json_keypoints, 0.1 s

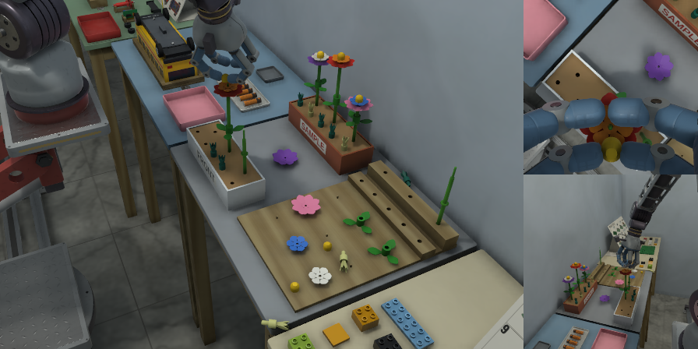R 610 -266 240, 22 23 -95, 70 -71 -1, 1, tips 18 -11 128, 18 6 127, -18 14 130, -18 -13 130. Base. Camera 282 -1105 734, 33 69 -64, 90 -43 0
{"arm": {"points": [583.4, -293.6, 353.6, 602.7, -258.0, 240.1, 617.5, -273.1, 239.9], "thumb": [18.2, -10.8, 127.5], "index": [18.4, 6.4, 126.6], "middle": [-18.4, 13.5, 129.8], "ring": [-18.4, -13.2, 129.9]}, "base": [0.0, 0.0, 0.000]}

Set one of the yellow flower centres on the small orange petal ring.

{"arm": {"points": [589.0, -286.4, 345.5, 608.3, -250.6, 232.1, 623.3, -265.9, 231.9], "index": [18.4, 6.1, 126.5], "middle": [-18.4, 6.9, 126.0], "ring": [-18.4, -6.0, 126.1]}}
